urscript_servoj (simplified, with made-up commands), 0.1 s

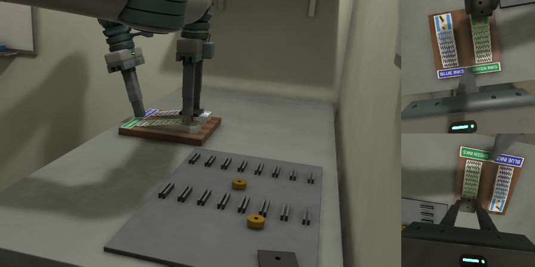R joints 83 31 -86 97 -96 91 -80, 627 -138 78, 1 0 -100, 56 83 0, 49. L joints 97 19 -114 119 -113 62 -107, 530 -6 35, 24 -16 -96, -57 -82 0, 0. Torso joints 783. Base. Camera 292 -1109 338, 33 89 -30, 94 -33 6
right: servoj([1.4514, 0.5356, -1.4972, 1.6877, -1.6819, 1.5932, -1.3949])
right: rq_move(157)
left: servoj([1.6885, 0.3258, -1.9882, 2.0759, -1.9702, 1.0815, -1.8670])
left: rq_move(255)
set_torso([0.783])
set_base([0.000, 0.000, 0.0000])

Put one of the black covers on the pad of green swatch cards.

right: servoj([1.4416, 0.5344, -1.5007, 1.6919, -1.6889, 1.5864, -1.3888])
right: rq_move(177)
left: servoj([1.6862, 0.3250, -1.9900, 2.0735, -1.9707, 1.0808, -1.8681])
set_base([0.000, 0.000, -0.0002])
